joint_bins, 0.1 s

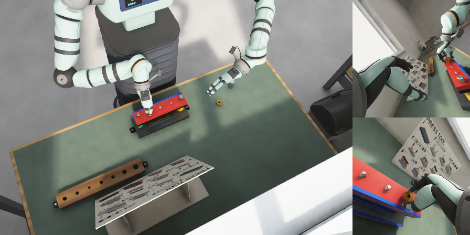R joints 27 33 -56 121 46 -122 122, 371 -120 129, 0 0 -100, 97 -25 0, 14, tips 12 20 104, 13 57 105, 5 37 53. L joints 45 61 -54 97 144 -42 -48, 456 126 253, 0 -53 -85, -37 79 -49, 69, tips 13 2 105, 20 -80 105, 5 -81 105. Torso joints 425. Base. Camera 924 -313 1229, -39 23 -89, 44 90 4

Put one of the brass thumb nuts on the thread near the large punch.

136 143 119 131 123 161 101 52 128 127 128 128 129 128 128 128 128 128 128 128 128 128 128 128 219 128 128 128 128 128 128 128 128 128 128 128 128 128
